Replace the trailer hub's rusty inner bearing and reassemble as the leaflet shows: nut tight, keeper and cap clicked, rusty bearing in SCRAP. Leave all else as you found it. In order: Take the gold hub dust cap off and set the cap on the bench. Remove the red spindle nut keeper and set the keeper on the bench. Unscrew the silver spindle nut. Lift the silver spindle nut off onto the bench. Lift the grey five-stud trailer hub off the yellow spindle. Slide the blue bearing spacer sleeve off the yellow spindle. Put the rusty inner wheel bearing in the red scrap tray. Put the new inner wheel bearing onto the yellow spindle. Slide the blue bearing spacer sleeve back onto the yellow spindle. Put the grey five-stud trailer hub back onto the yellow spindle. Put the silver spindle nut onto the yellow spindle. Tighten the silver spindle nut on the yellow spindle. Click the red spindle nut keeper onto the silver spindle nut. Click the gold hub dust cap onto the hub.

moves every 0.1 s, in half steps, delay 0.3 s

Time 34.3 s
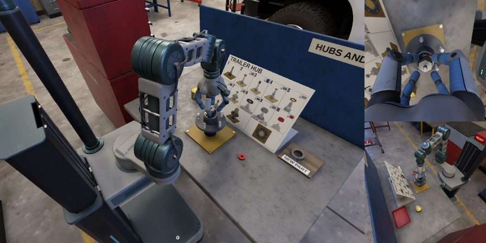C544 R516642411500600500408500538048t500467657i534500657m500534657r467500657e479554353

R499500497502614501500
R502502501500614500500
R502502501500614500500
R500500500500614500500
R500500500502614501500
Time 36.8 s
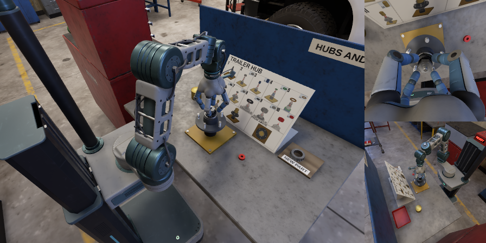C544 R517643411500600500467500405048t500467657i534500657m500534657r467500657e478557354

Rt500512500i489500500m500489500r511500500
R500498500500498500500
Rt500512500i489500500m500488500r511500500
Rt500501500i496500500m500496500r504500500
R500500500500498500500t500507495i491500495m500489494r509500495
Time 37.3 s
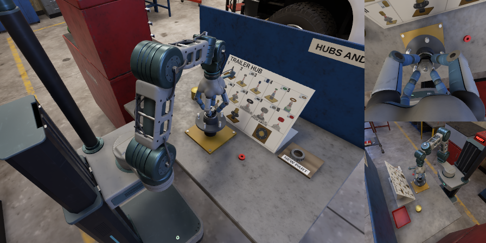C544 R517643411500600500467500405037t500473658i529500657m500529657r471500657e478557354

R500502500500490500500t500515492i480500489m500478488r520500489
R500500500500456500500t500520489i473500484m500472483r527500484
R500498500500416500500i474500485
R500498500500392500500
R500496500500386500500t500518491
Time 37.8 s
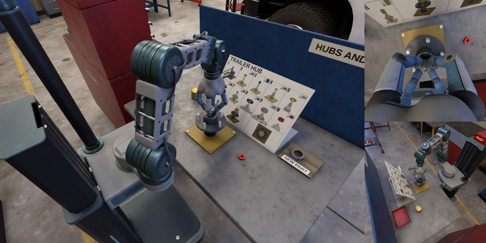C544 R517643411500600500474500403028t500477657i524500656m500524657r477500657e478557354

R500496500500386500500
R500496500500386500500
R500496500500386500500
R500496500502386501500
R502496501502386501500
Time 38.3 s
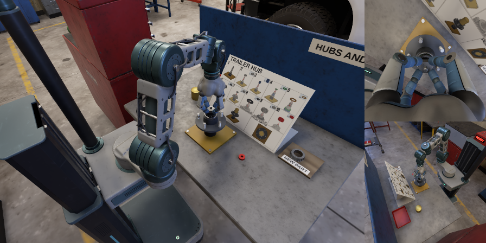C544 R516643411500600500565500424027t500478656i523500656m500524657r477500656e479556354

R502496501500386500500e497504501
R502496501500386500500
R502496501501386498500
R502496501500384500500
R501496503500386500500
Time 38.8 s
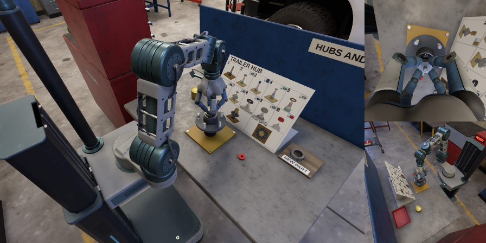C544 R516643411500600500599500517027t500477657i523500656m500524657r477500656e479556353

R501496503500386500500
R501494503501386498500
R501494503500386500500
R501494503500386500500
R501494503500384500500
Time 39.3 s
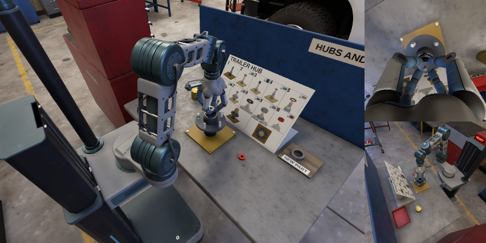C544 R517643411500600500536500593027t500477657i523500656m500524657r477500656e479555353

R499494502501384498500
R499494502501386498500e497504498
R499494502500386500500
R499494502500386500500
R499494502500384500500
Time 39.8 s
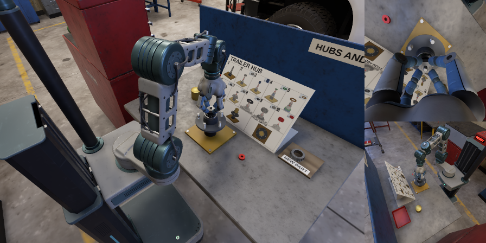C544 R517643411500600500438500578027t500477657i523500656m500524657r477500656e479554353

R499494502501384498500
R499494502501386498500
R499492502500386500500
R499492502500394500500
R499492502500432500500
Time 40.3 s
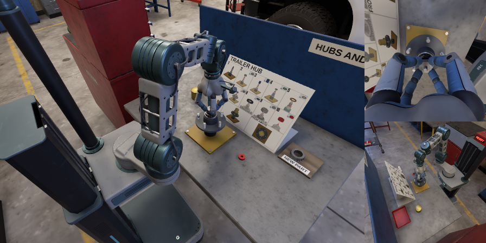C544 R517643411500600500401500486027t500478656i523500656m500524657r477500656e479555353

R499492502501474498500
hold
R500494500500500500500
R500494500500500500500
hold
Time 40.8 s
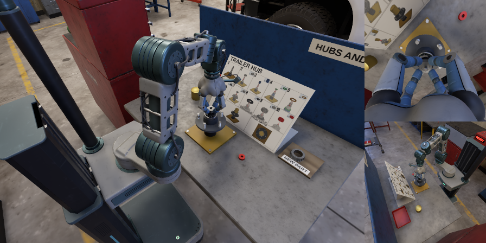C544 R517643411500600500427500432027t500478656i523500656m500524657r477500656e480554354

hold
Rt500509496i487500494m500485493r514500494
R500492500500502500500t500501500i501500500m500501500r501500500
Rt500498500i502500500m500502500r498500500
R500494500500502500500t500496500i504500500m500504500r496500500
R498500499t500491500i507500500m500507500r492500500
R498502499500508500500t500492500i507500500m500507500r492500500
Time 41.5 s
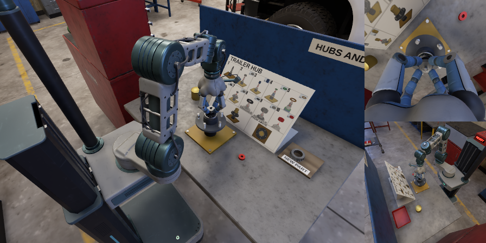C544 R517642411500600500427500432029t500477657i524500657m500525657r476500657e480554354

R498502499500546500500m500504500
R500500500500586500500t500498500
R500500500500606500500
R500500500500612500500e497506501
R500500500500614500500
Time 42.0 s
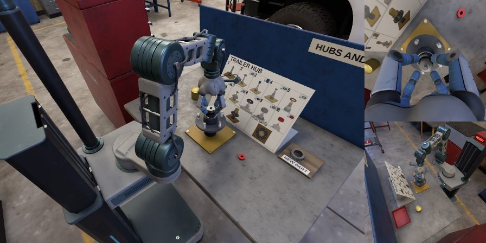C544 R517642411500600500418500443047t500468657i532500657m500533657r468500657e479554353

R498500499500614500500
R499502502502614501500i500500501
R500502500502614501500
R501500498499614502500
R500500500499614502500
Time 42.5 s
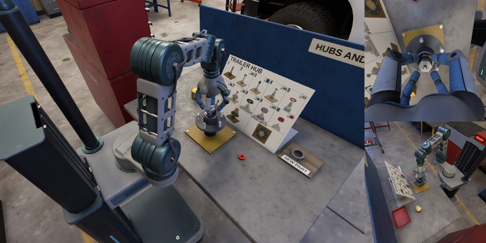C544 R517642411501600500408501538047t500467657i533500657m500533657r467500657e479555353

R501500503500614500500
R500500500500614500500
R500500500500614500500e495506497
R500500500500614500500
R499500497502614501500
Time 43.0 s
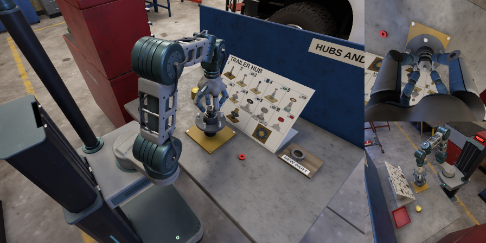C544 R517642411500600500486500599047t500467657i533500658m500533657r467500657e479555354

R500500500502614501500
R502500501500614500500
R500500500500614500500
R500502500500614500500
R500500500500614500500
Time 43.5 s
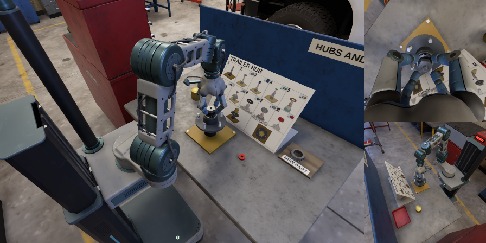C544 R517642411500600500578500563047t500467657i533500658m500533657r467500657e479555353

R500500500500614500500e496506499
R500500500500614500500
R498500499500614500500
R500500500501614498500
R500500500501614498500
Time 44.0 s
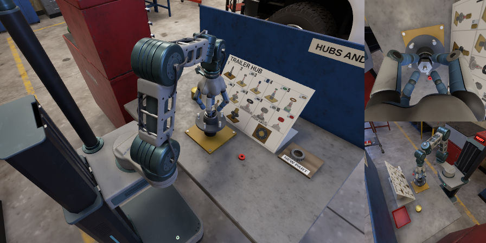C544 R517642411500600500594500465047t500467657i533500658m500533657r467500657e479556354

R500500500502614501500
R500500500502614501500
R502500501500606500500e496506499
R500500500500568500500
R498500499500528500500
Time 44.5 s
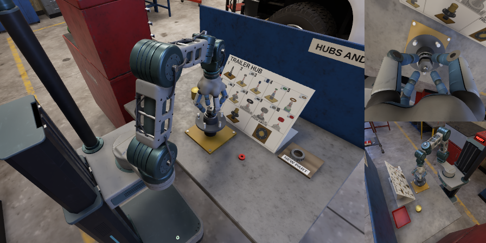C544 R516642411500600500518500402047t500467657i533500658m500533657r467500657e479556353

hold
R500500500
hold
R500500500500498500500t500511501i487500500m500488500r511500501
hold
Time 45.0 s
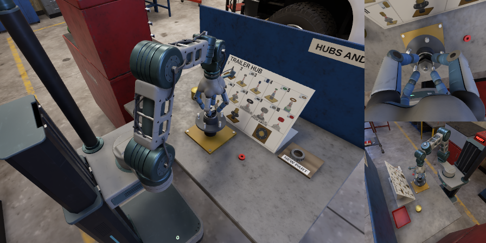C544 R517642411500600500467500406047t500467657i533500658m500533657r467500657e478557353

R500500500500498500500t500512500i487500499m500488500r512500500
Rt500502499i496500498m500498499r503500498
Rt500508495i486500492m500487493r513500493
R500502500500498500500t500514491i476500486m500476486r523500487
R500500500500474500500t500512493i479500489m500480489r519500490
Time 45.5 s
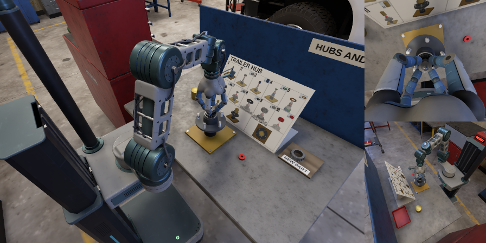C544 R517642411500600500468500405030t500476659i525500659m500525659r475500659e478557353

R500498500500434500500m500481490
R500496500500402500500t500511495
R500496500500388500500t500513494i477500488m500478489r521500489
R500496500500386500500t500515493i475500486m500476487r524500487
R500496500500386500500t500517492i472500484m500473485r526500485
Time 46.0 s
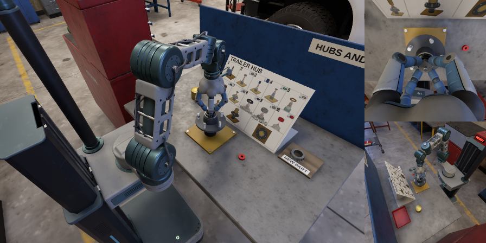C544 R517643411500600500499500400028t500477656i523500657m500524657r476500657e478557354

R500496500500386500500
R500496500500386500500m500473484
R502496501500386500500e498504499
R502496501502386501500
R500494500502386501500
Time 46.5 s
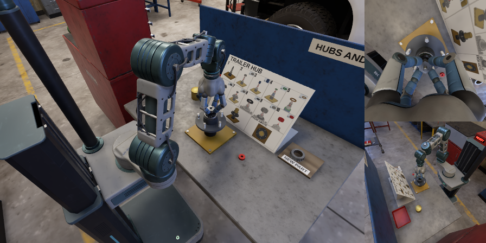C544 R517643411500600500585500447027t500477656i523500657m500523657r477500657e479556354

R502494501500384500500
R501494503498384499500
R501494503500386500500
R501494503500386500500
R501494503500386500500
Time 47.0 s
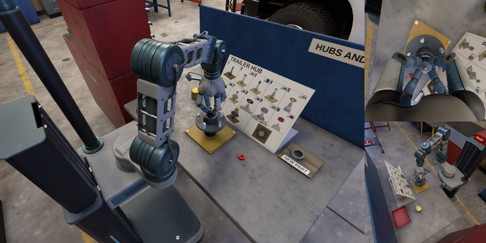C544 R517643411500600500589500547027t500477656i523500657m500523657r477500657e479556353

R499494502500386500500
R499494502500386500500
R499494502501386498500
R499494502501384498500
R499494502500384500500
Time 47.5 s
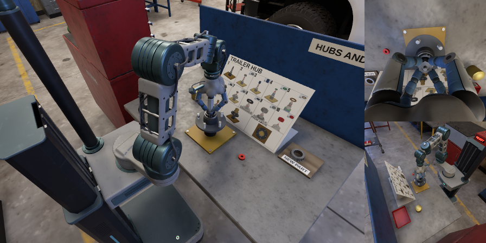C544 R517643411500600500506500600027t500477656i523500657m500523657r477500657e479555353

R499492502498386499500
R499492502500386500500
R499492502500386500500e496508499
R499492502501386498500e495506497
R499492502501386498500
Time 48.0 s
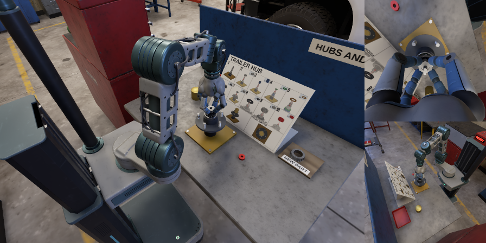C544 R517643411500600500417500556027t500477656i523500657m500523657r477500657e479554353

R499492502500384500500
R499492502500384500500
R499492502501410498500
R500492500501454498500
hold
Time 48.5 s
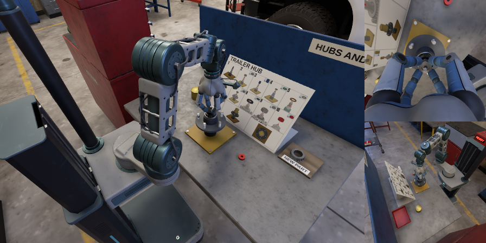C544 R517642411500600500410500457027t500477656i523500657m500523657r477500657e479555354

hold
hold
R500492500500502500500t500508496i485500493m500485493r514500493
Rt500500499i499500500m500501500r501500500
R499492502500502500500t500498500i502500500m500502500r498500500
Rt500496500i504500500m500504500r496500500
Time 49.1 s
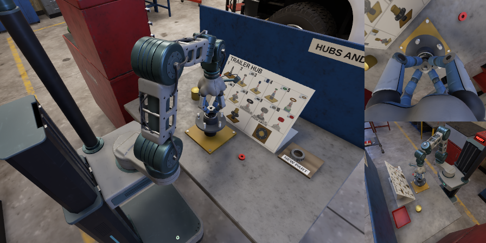C544 R517642411500600500427500432027t500477656i523500657m500523657r477500657e479555353

R500498500500502500500t500492500i508500499m500507499r492500499
R501502498500510500500t500492501i508500499m500507500r493500500
R499502497500546500500i505500500
R498502499499584502500r498500501
R500500500500606500500
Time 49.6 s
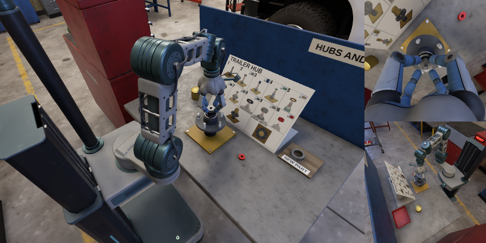C544 R517641411500600500426500433037t500472656i528500657m500528657r472500657e479554353

R500500500500612500500
R498500499502614501500
R499502502502614501500
R502502501500614500500
R500500500499614502500e499508502
